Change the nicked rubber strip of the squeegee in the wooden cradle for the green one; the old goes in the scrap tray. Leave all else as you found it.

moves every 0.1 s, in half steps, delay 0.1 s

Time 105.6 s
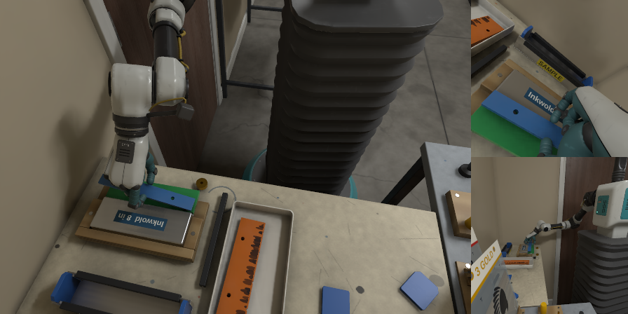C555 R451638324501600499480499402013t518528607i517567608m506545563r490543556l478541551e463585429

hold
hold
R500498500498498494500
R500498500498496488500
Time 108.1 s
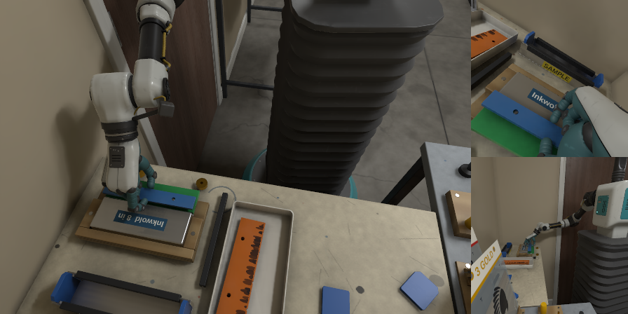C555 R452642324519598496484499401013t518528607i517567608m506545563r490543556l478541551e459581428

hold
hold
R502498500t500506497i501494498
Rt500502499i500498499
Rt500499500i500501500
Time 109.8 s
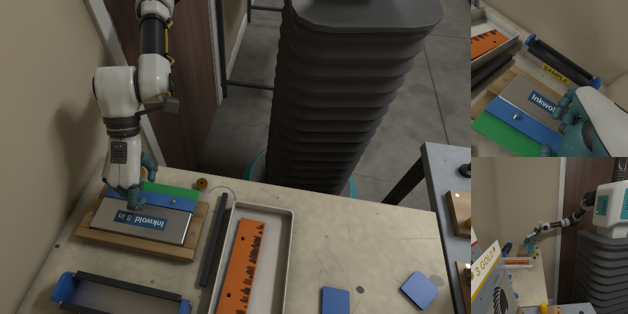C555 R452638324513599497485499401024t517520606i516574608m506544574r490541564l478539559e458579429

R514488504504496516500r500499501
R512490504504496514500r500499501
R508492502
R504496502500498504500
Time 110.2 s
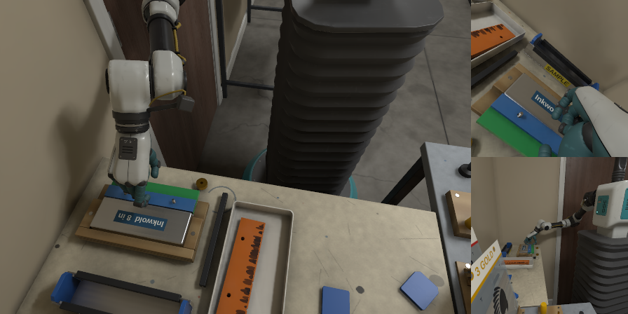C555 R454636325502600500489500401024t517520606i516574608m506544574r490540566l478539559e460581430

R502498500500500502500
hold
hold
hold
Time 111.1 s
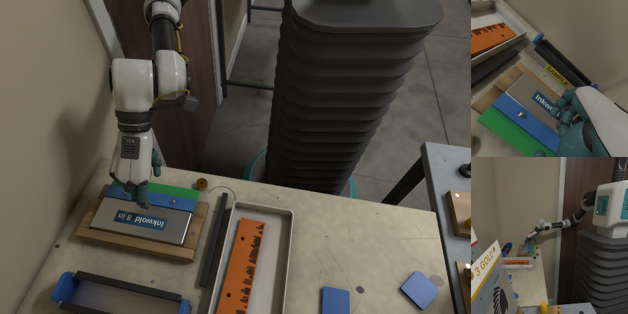C555 R454636326500600500489500401044t518510619i516589622m505549600r490540566l478539559e460582430

Rt499484501i504509501m501546516
Rt498493499i503504499m501525501
Rt498497500
Rt499498500
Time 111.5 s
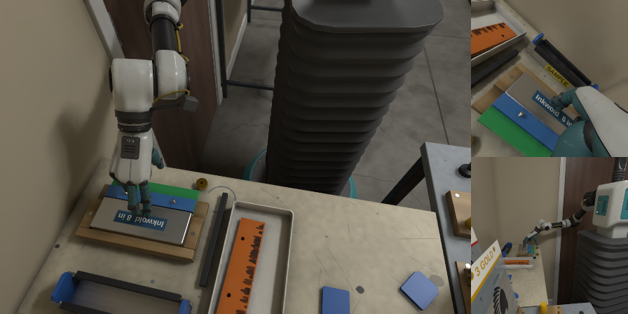C555 R454636326500600500489500401096t516489623i523604625m506604626r490540566l478539559e460582430

R504496500t500507501i501497500m500495500
R508496502500492500500t500516502i501491500m500487501
R514498506500482500500t500514501m500487500
R522498508500472500500t500509500i500495498m500488500
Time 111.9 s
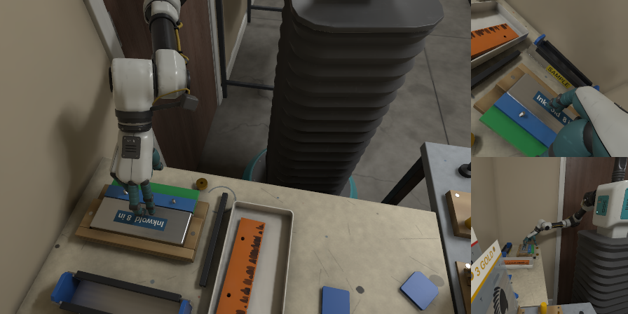C555 R455636326500600500492500400084t515497624i524594627m506597626r490540566l478539559e460581430

R526496510500466500500t500505500i500493499m500488500
R530496512500460500500t500501498i500489500m500488500
R532498515500458500500t500502498i500488500m500488500
R534498515500456500500t500509499i500488500m500489500
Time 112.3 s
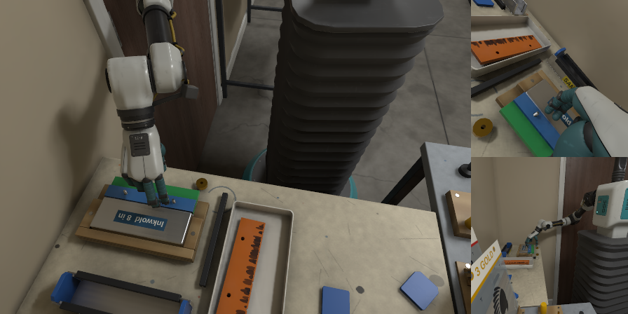C555 R460636328500600500516500401063t515505625i524584626m506582625r490540566l478539559e456576431

R534496515500454500500t500511500i500495500m500495500
R534496513500454500500t500512500i500495500m500497500
R534496513500454500500t500502500m500498500
R534498513500456498500t500505499i500494499m500495499r500500498l501500499
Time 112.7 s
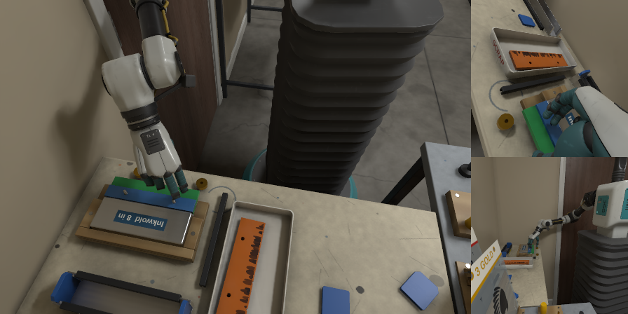C555 R466636331500600500546500411043t515517624i524575626m506574625r490540566l478539559e454572430

R534498515502456498500t499500500i500499500m500499500r500501500l501500500
R534496515502456500500t500506499i500497499m500498499r500500499
R534496515500454500500t500502500i500502500m500502500r500500501
R532498513500458500500t500504500i500499500m500499500
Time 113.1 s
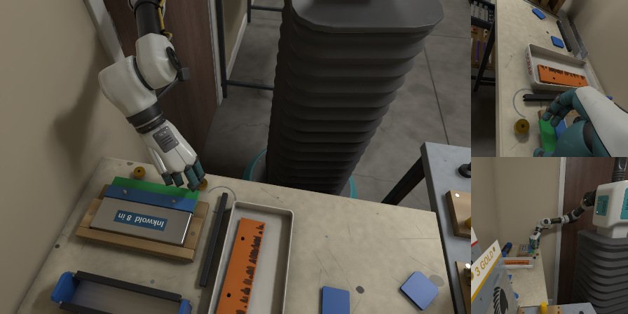C555 R472635334500600500570500429037t515520624i524571625m506571625r490540565l479539559e454573428

R528504510500462500500t500500501i500502501m500502501
R522508508500472500500
R516514506500480500500
R510520504500488500500
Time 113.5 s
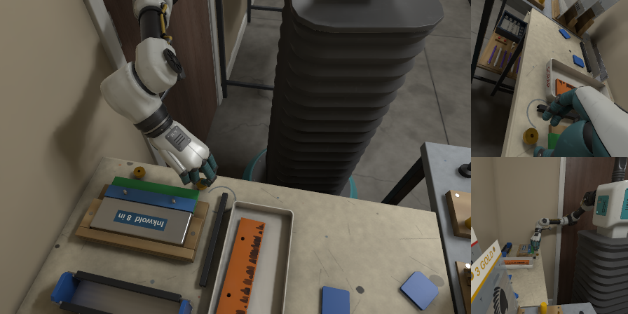C555 R477637336500600500585500447038t515521625i524573626m506573626r490540566l479539559e457578425

R506522502500492500500
R504522502
R504518500
R504510500
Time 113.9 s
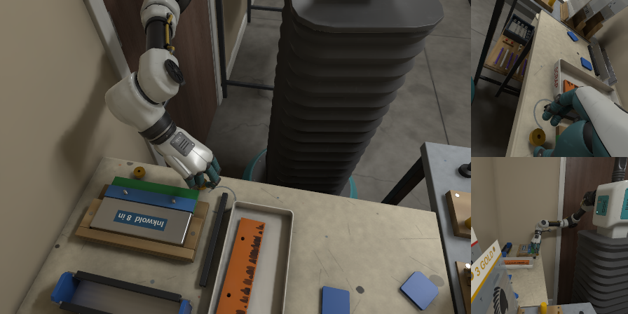C555 R478642336500600500587499451038t515521625i524573626m506573626r490540566l479539559e461583424

hold
R502498500
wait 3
R500508496
R498520492500498502500
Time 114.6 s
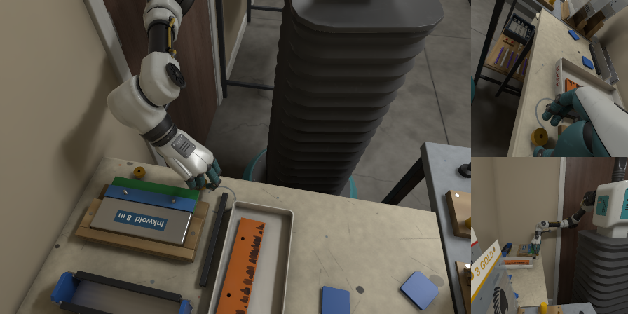C555 R478643336500600500587500451038t515521625i524573626m506573626r490540566l479539559e462584424

R500528494
R502526498
R502516500
hold
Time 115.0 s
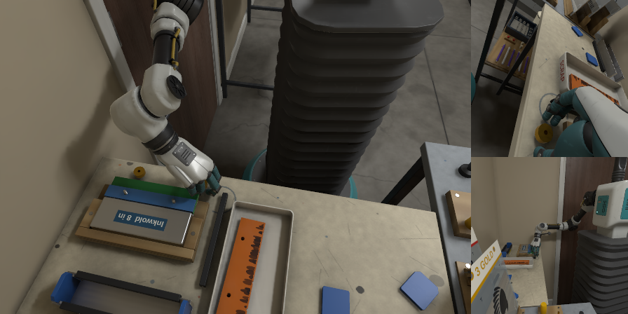C555 R478648335500600500588500452038t515521625i524573626m506573626r490540566l479539559e466588422

hold
hold
Rt500506500i500494500m500494500
hold
Rt500506500i500494500m500494500
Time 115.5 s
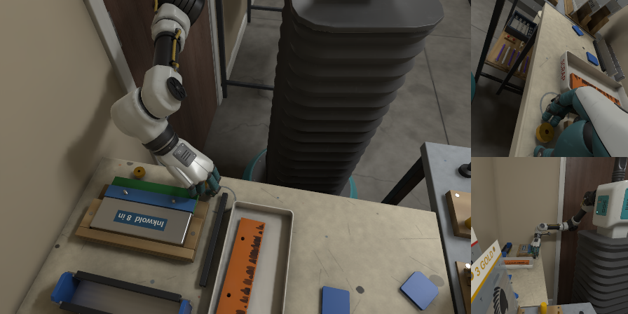C555 R478649335500600500588500452032t515523625i524571626m506570626r490540566l479539559e466589422

Rt500505500i500494500m500494500
Rt500505500i500494500m500494500
Rt500505500i500493500m500494500
Rt500500499i500498499m500494499
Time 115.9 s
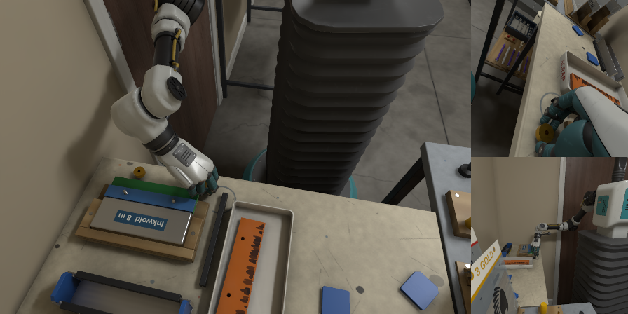C555 R478649335500600500588500452021t515528625i524565626m506563626r490540566l479539559e466589422

Rt500506499i499496499m500498499
Rt501513497i499494498m500497498r500500498l500500499
Rt502520494i498491497m500495497r500500497l500500497
Rt502520494i498490497m500493497
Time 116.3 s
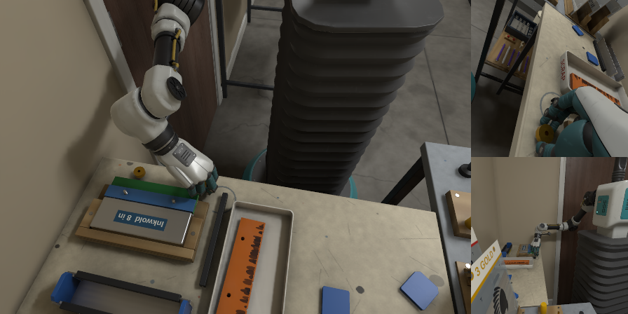C555 R478649335500600500588500452019t514529625i524563626m506562625r490540565l479540559e466589422

Ri498489497m500492497r500500497l500500497
Rr500500497
R502492500l501501498
R502470500t503519494r500500497l501501498
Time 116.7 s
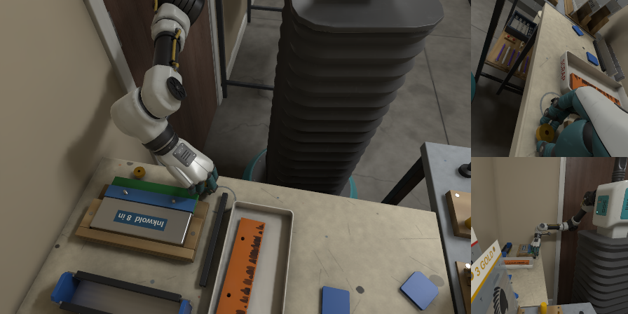C555 R478649335500600500588500452018t514530625i524563626m506561625r490540561l479540555e466589422

R502444498
R500428496500504500500r500501497l500500498
R494432492502508500500
R482454478502522498500
